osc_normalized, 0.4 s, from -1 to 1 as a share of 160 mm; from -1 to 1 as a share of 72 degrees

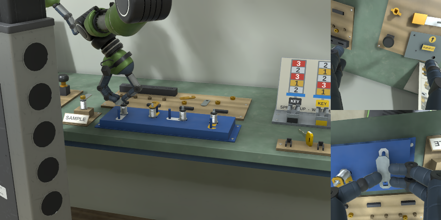R 201 -43 65, 0 0 -100, -41 91 0, 9, tips 0 -14 129, 12 12 130, -12 12 131. L 243 297 216, 8 -12 -99, -57 81 -15, 126, tips 0 75 145, 12 -74 147, -12 -74 147. Base. Camera -737 -1037 552, 70 62 -35, 65 -76 -1

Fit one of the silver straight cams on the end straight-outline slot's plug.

[0.002, 0.003, -0.058, 0.000, 0.000, 0.000, 1.00, 0.000, 0.000, 0.000, 0.000, 0.000, 0.000, 0.000, 0.000, 0.000, 0.000, 0.000, 0.000, 0.000, 0.000, 0.000, -1.00, 0.000, 0.000, 0.000, 0.000, 0.000, 0.000, 0.000, 0.000, 0.000, 0.000, 0.000, 0.000]
